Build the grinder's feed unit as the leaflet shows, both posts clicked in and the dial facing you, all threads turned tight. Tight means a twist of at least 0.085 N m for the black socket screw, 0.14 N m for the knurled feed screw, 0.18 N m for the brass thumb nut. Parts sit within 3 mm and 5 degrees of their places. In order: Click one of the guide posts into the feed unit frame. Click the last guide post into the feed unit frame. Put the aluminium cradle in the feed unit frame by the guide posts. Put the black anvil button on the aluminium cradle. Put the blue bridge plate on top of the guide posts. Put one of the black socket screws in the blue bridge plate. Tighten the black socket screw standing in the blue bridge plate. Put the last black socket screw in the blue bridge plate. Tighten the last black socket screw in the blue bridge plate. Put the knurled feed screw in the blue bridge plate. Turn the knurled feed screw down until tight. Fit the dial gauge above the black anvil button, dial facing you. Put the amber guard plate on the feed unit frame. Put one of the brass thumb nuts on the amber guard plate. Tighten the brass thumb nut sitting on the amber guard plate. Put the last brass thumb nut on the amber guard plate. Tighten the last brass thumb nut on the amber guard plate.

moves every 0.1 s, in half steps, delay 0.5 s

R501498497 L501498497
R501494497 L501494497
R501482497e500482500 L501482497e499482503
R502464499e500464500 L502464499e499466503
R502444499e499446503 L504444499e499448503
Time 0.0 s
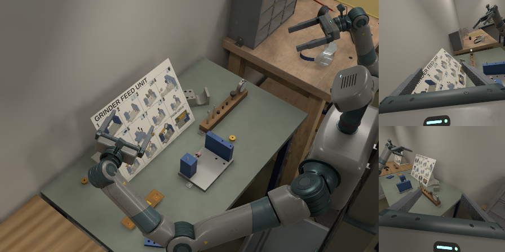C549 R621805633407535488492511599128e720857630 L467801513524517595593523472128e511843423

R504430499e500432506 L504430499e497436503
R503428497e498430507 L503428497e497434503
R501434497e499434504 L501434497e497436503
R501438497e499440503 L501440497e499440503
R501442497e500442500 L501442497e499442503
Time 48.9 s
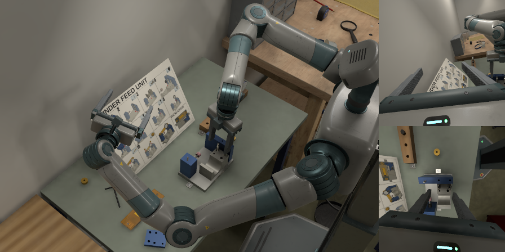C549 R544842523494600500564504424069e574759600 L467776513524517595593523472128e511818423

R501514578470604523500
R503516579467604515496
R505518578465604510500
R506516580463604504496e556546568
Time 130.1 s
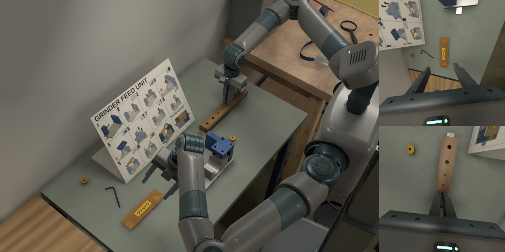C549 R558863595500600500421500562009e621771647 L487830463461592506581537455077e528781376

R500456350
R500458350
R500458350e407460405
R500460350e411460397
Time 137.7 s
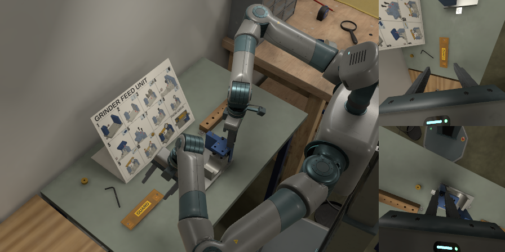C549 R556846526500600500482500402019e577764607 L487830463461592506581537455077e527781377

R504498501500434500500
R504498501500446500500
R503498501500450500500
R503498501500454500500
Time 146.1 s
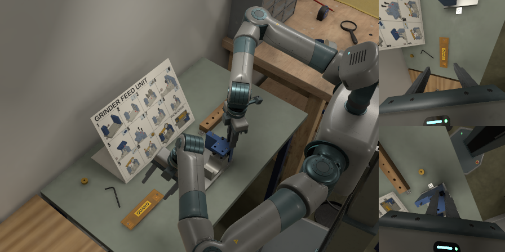C549 R556846526500600500535500406019e576766607 L487830463461592506581537455077e527781377

hold
hold
hold
R504498501499544503482
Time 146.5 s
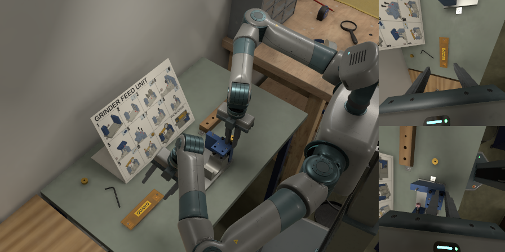C549 R556846525501600500586500450019e576769607 L487830463461592506581537455077e527781377

R504498501499590503500e502488499
R504498501500628500500
R504498501500642500500
R504498501500646500500
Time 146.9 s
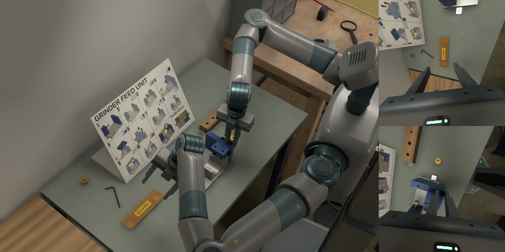C549 R556846525501600500588500453019e576769607 L487830463461592506581537455077e527781377

R504498501500648500500e501484497
R506498500500648500500
R506498500500644500500
R506498498500620500500e501484496
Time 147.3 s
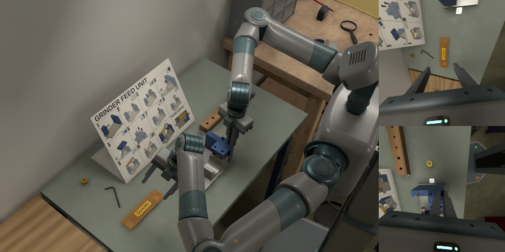C549 R556846526500600500551500414009e576767607 L487830463461592506581537455077e527781377

R506498498500590500500
R506498498500566500500
R506498498500556500500
R506498498500552500500
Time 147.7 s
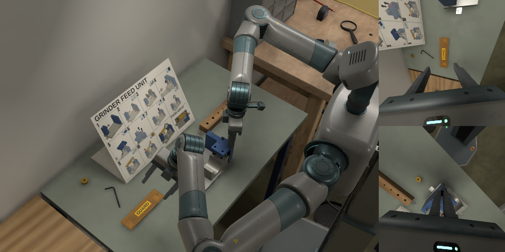C549 R556846526500600500475500403009e576764607 L487830463461592506581537455077e527781377

R506498498500550500500
R506498498500548500500
R506498498498548501500
R505498496498548501500
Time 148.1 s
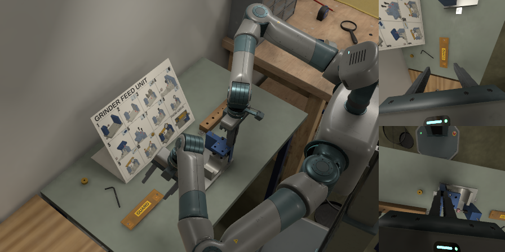C549 R556846526500600500435500424009e577762606 L487830463461592506581537455077e527781376

R505498496498550501500e501490497
R505498496500550500500
R505498496500550500500
R505498496498548501500
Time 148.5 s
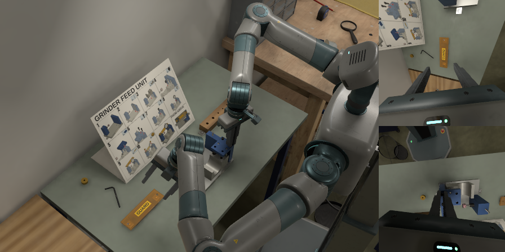C549 R556846526500600501417500444009e577762606 L487830463461592506581537455077e527781376

R503498497498548501500
R503498497498548501500
R503498497498548501500
R503498497498548501500
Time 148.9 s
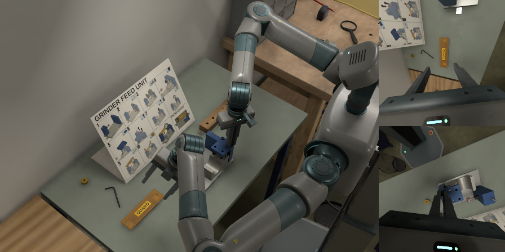C549 R556846526500600501405500468009e577760605 L487830463461592506581537455077e527781376

R503498497498554501500
R503498497498578501500e501488497
R503498497498608501500
R503498497498632501500
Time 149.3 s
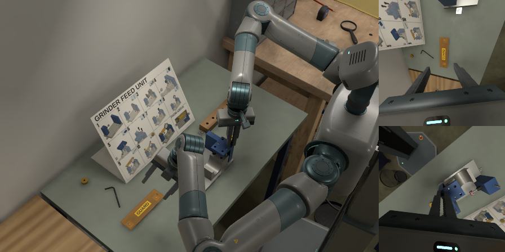C549 R556846526500600501400500490009e577759605 L487830463461592506581537455077e527781376

R503498497498644501500e504474492
R503498497499648503500
R501498497499648503500
R501498497501648502500
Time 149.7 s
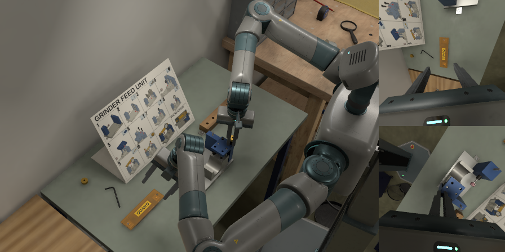C549 R556846526500600501405500531009e577757605 L487830463461592506581537455077e527781376

R501498497501648502500
R501498497501650502500e504468486
R502498499501650502500
R502498499501650502500
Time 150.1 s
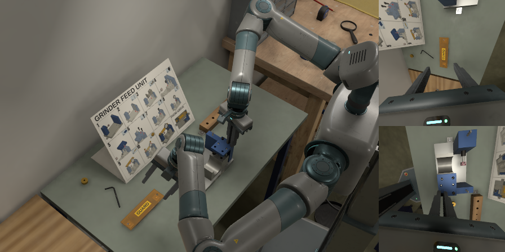C549 R556846526500600500454500589009e578753603 L487830463461592506581537455077e527781376

R502496499501648502500e505464484
R502496499501648502500
R502496499500634500500
R503496501500560500500
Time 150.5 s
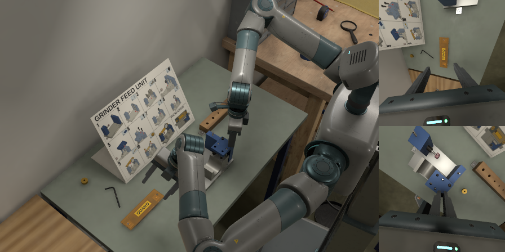C549 R556846526500600500522500597009e578750602 L487830463461592506581537455077e527781376

R503496501500474500510e499506504
R503496501500402500500
R503498501500368500500
R503500501500356500500
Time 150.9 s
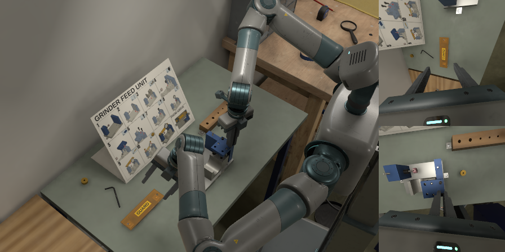C549 R556846525500600500590500544009e579743599 L487830463461592506581537455077e527781377

R503500501500352500500e493536517
R503498501500352500500
R503498501500350500500
R504498501500350500500
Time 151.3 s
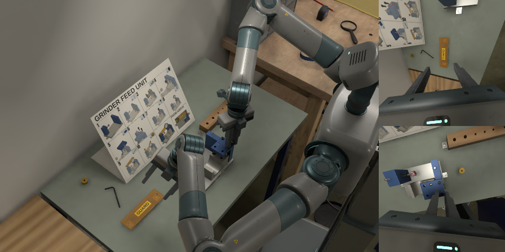C549 R556846525500600500575500566019e579745600 L487830463461592506581537455077e527781377

R504498501500350500500e496532512
R503500501500352500500
R503500501500352500500
R502498499500352500500e497528509
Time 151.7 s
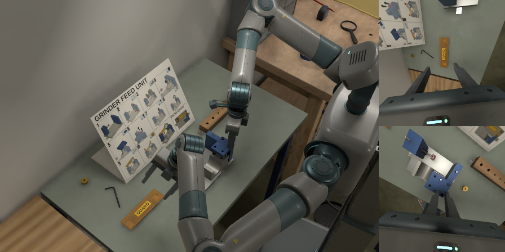C549 R556846526500600500505500600019e578750602 L487830463461592506581537455077e527781377

R503498501499352498500
R503498501500352500500
R503498501500352500500e496528508
R504500501500350500500
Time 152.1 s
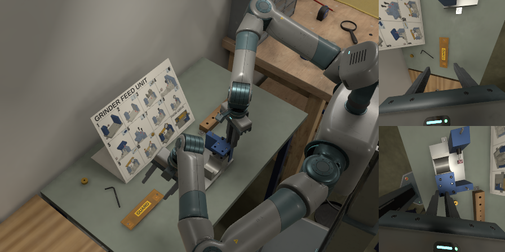C549 R556846526500600500431500573019e577755604 L487830463461592506581537455077e527781377

R502498499500350500500e497520503
R504500501500350500500
R502498499500352500500
R503498501500352500500
